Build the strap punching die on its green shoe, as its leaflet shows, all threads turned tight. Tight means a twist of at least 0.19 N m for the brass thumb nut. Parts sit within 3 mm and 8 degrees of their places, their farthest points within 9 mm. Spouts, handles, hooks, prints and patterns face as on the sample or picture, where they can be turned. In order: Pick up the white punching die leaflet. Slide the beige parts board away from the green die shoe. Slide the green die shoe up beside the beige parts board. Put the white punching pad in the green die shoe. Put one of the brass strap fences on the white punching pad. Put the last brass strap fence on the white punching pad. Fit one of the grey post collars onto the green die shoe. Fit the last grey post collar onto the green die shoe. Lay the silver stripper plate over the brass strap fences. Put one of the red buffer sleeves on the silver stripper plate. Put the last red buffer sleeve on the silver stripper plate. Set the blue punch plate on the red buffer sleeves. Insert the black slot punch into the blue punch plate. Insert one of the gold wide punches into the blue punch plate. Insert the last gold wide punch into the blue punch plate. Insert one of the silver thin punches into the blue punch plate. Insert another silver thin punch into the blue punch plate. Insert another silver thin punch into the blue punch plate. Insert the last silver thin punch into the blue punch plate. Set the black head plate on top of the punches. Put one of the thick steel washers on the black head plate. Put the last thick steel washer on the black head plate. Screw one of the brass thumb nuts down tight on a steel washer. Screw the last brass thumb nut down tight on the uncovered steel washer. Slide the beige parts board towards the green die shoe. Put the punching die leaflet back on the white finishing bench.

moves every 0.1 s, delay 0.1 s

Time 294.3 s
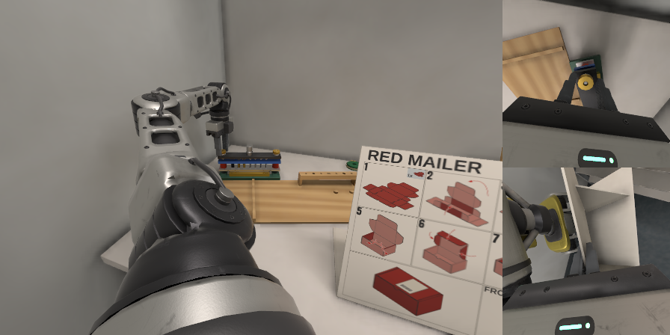C529 R558559215445582519583550526002e577504134 L473574414499600500531500595036e454522344 E574529

L499500500500444500500
L500500500501448500500e499499499
L500500500501467500500
hold
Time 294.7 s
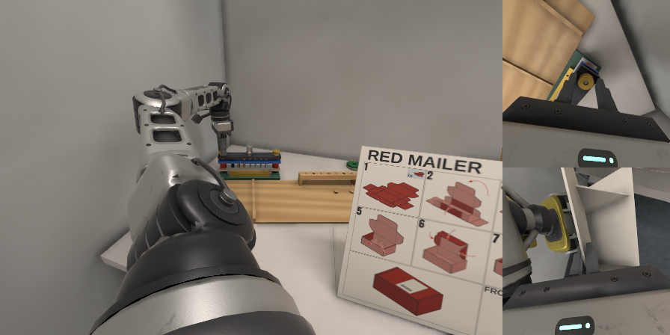C529 R558559215445582519583550526002e577504134 L473574414499600500453499588036e454521344 E574529

L499500500500498500500
L500500500500500500464
hold
L500500500
